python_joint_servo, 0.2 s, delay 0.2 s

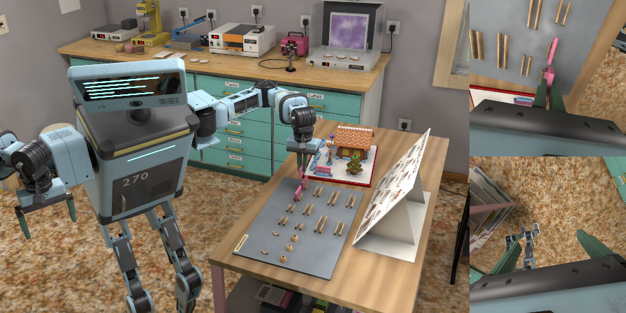R joints 34 115 16 127 123 -92 40, 328 -375 261, 0 0 -100, 0 -100 0, 110. L joints 114 104 -82 121 -87 93 -39, 318 519 110, 0 0 -100, -83 -55 0, 7. Torso joints 399. Base. Camera 1457 -499 1012, -74 47 -49, 56 83 -4
right.servo_j([0.598, 2.000, 0.280, 2.213, 2.154, -1.614, 0.691])
right.gripper.move(0.110)
left.servo_j([1.983, 1.807, -1.427, 2.110, -1.518, 1.631, -0.678])
left.gripper.move(0.007)
torso.move(0.399)
base.move(0.000, 0.000, 0.000)

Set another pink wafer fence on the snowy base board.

right.servo_j([0.596, 2.002, 0.281, 2.213, 2.153, -1.613, 0.691])
left.servo_j([1.988, 1.991, -1.464, 1.971, -1.533, 1.619, -0.975])
left.gripper.move(0.000)
